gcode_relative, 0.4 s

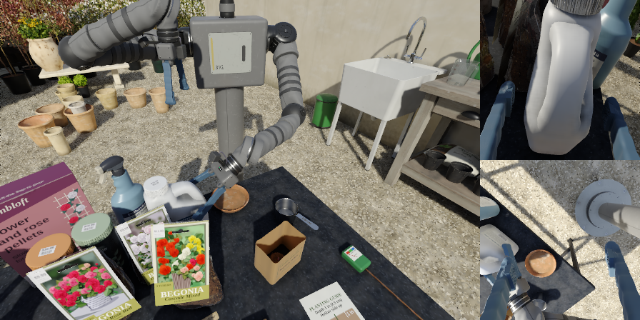R 355 -217 371, 0 0 -100, -96 29 0, 124. L 625 -204 117, 27 -82 -51, -95 -31 1, 124. Camera 1159 -130 658, -80 13 -59, 16 99 0

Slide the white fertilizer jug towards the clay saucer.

T2 G91 G1 X12.3 Y-35.3 Z-18.4
